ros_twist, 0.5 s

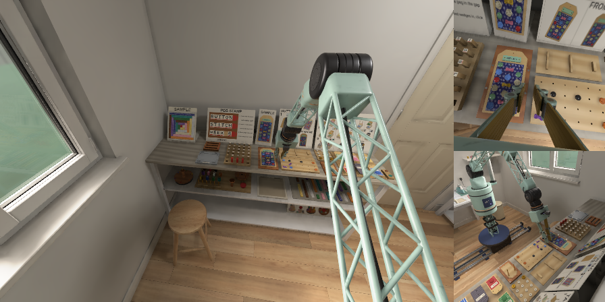R 1089 -14 66, 41 0 -91, 0 -100 0, 26. Base. Camera 66 222 821, 80 11 -59, 14 -99 0

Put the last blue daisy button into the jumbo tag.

twist: {linear: {x: -0.106, y: -0.134, z: -0.009}, angular: {x: 0.00, y: 0.00, z: 0.00}}
gripper: {position: 0.026}
cmd_vel: {linear: {x: 0.000, y: 0.000}, angular: {z: 0.000}}
